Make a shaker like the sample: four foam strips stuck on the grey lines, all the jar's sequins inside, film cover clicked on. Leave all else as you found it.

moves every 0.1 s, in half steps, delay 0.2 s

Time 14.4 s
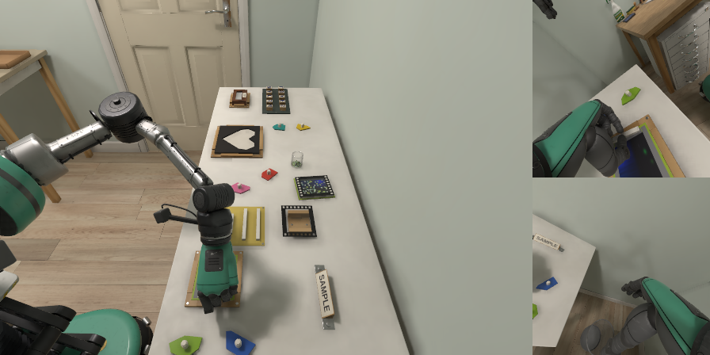C543 R461593251500600499595500469096t515488623i521606624m504606625r487607622l472604602e392582197 L475649317500600499493501600000t518465606i519446608m507456566r490459559l478460553e417591399

L501506503
L499510502
L499510502e502494496
L500508500e499488497
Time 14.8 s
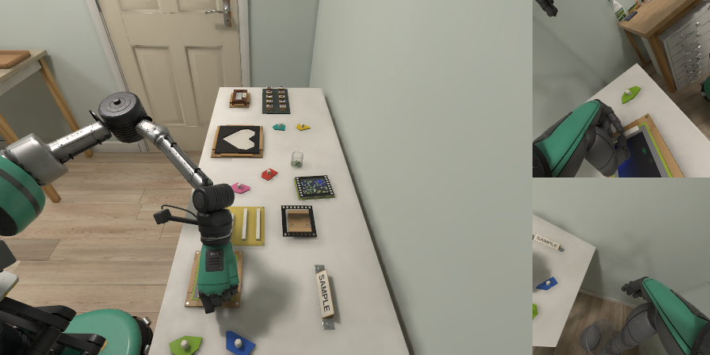C543 R461593251500600499595500469096t515488623i521606624m504606625r487607622l472604602e392583197 L475650318500600499492501600000t518465606i519446608m507456566r490459559l478460553e417591399

L500502500e502496496
hold
hold
hold
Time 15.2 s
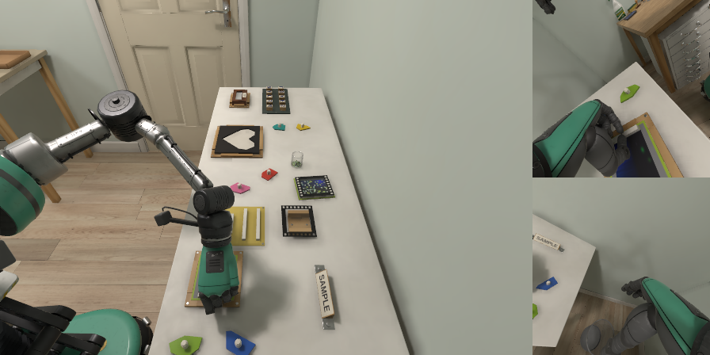C543 R461592251500600499595500470096t515488623i521606624m504606625r487607622l472604602e392582197 L475652318500600499492501600000t518465606i519446608m507456566r490459559l478460553e417590399

Lt500498499i500501500
Lt500500501i500501500
Lt500501500i500499500
Lt500502500i500498500
Lt500503500i500497500
Lt500504500i499497500
Lt500505500i499492499m500501504r500500502l500500502
Lt500503500m500501505r500501505
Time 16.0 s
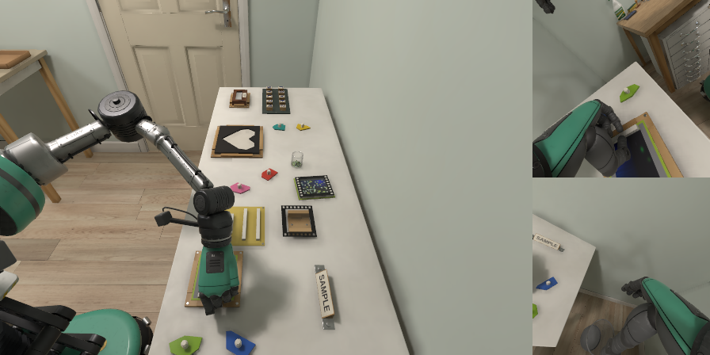C543 R461593251500600499595500469096t515488623i521606624m504606625r487607622l472604602e392582197 L475652318500600499492501600002t517466606i519444608m507456566r490459559l478460553e417590399

Li499495500m500500506
Lm500500504r500501504l500500502
L500496500m500500503
L500490500r500500502l500500502
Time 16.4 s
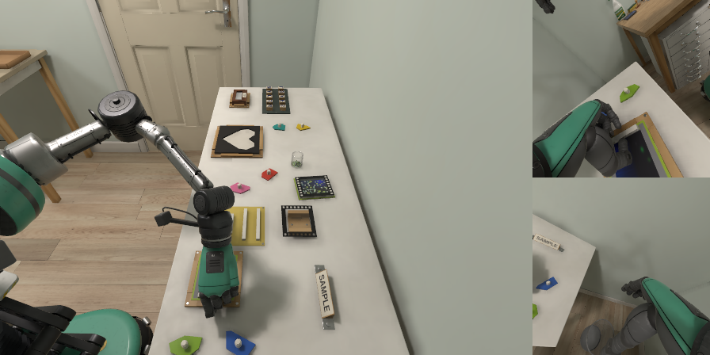C543 R461593251500600499595500469096t515488623i521606624m504606625r487607622l472604602e392582197 L475652318500600499492501600009t517471606i518436607m507457571r490459563l478460555e417590399

L498488508l500500502
L495492525l501501503
L495498529m500500501
L499504518l500501501
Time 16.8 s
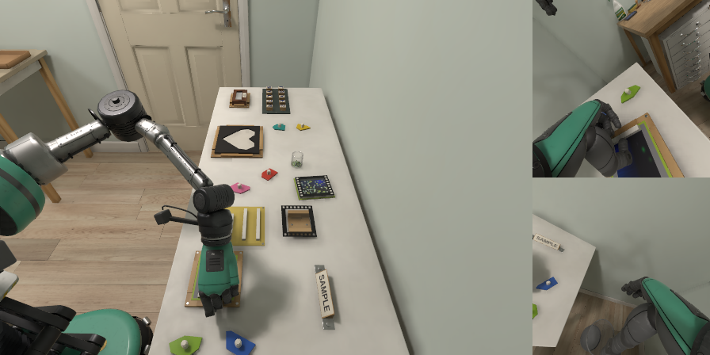C543 R461593251500600499595500470096t515488623i521606624m504606625r487607622l472604602e392582197 L475650318500600499492501600009t518471606i518436608m507457573r490460566l478460558e417590399

L500508504
L500512500
L500510500
Ll501500500
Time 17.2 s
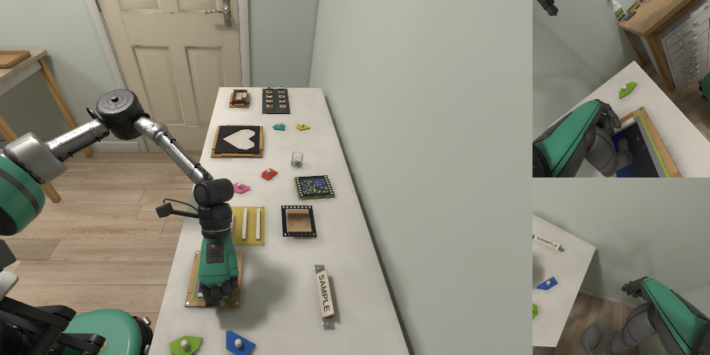C543 R461593251500600499595500470096t515488623i521606624m504606625r487607622l472604602e392582197 L475651322500600499492501600009t518471606i518436607m507457574r490460566l478461560e415591402

hold
Li500499502
hold
L499504502i499498503
L499500502502498501500
L499492506502492501500
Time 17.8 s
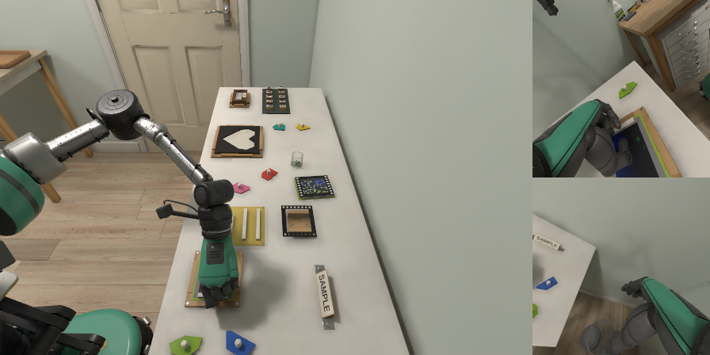C543 R461593251500600499595500469096t515488623i521606624m504606625r487607622l472604602e392582197 L475651322500600499492501600009t518471606i518437606m507457574r490460566l479461560e415591402

L501482514502480501500
L503476527500468500500
L503476540501456498500i500501499
L502484554501448498500
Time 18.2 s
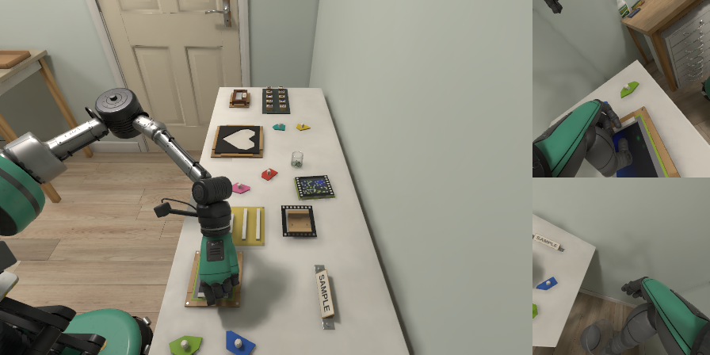C543 R461593251500600499595500469096t515488623i521606624m504606625r487607622l472604602e392582197 L475650323500600499488501599010t518471606i517435609m507457574r490460566l479461560e413590403

L505492562500446500500
L508498568500446500500
L507498570500446500500
L506498572500446500500
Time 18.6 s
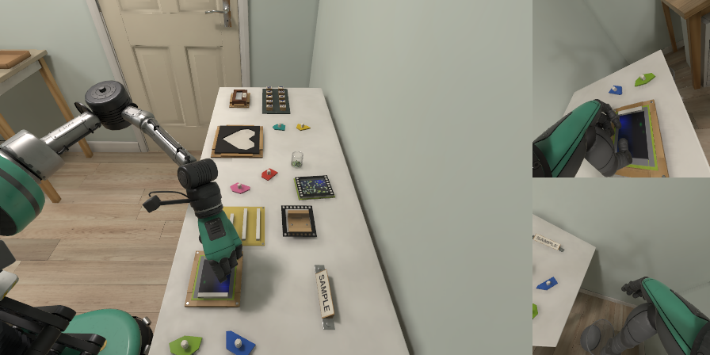C543 R461592251500600500595500470096t515488623i521606624m504606625r487607622l472604602e392582197 L475646334500600499452501588009t518471606i517436608m507457574r490460566l479461560e404589411

L507498570502446501500
L507498570502446501500
L505500569502444501500
L505502565500444500500
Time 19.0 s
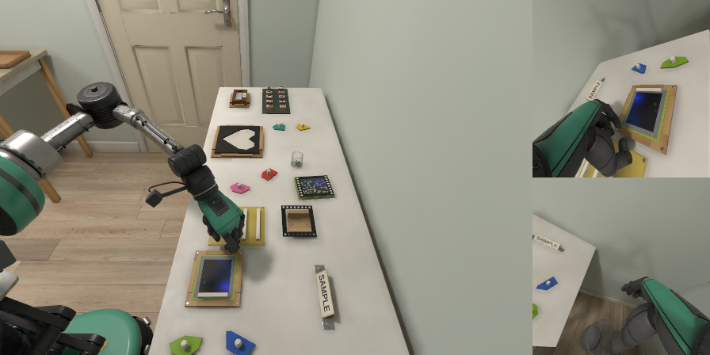C543 R461592251500600500595500470096t515488623i521606624m504606625r487607622l472604602e392582197 L477646349500600499422501562009t518471606i517436608m507457574r490460566l479461560e394594418

L505504557501446498500
L504508546502448501500
L504512534502448501500
L502512522502456501500
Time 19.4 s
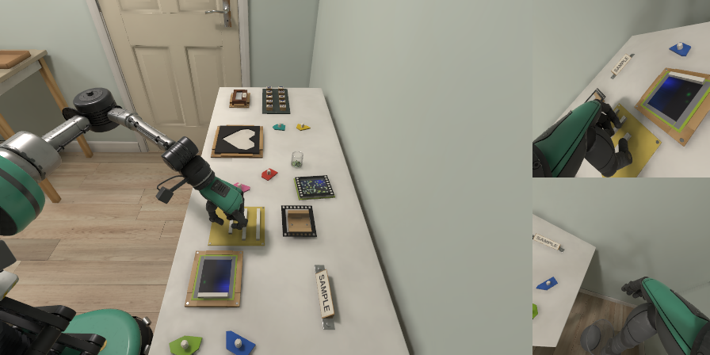C543 R461593251500600499595500470096t515488623i521606624m504606625r487607622l472604602e392582197 L478647362501600499404501527009t518471606i517436608m507457574r490460566l479461560e387599421

L500510512500470500500
L501506507500482500500
hold
hold
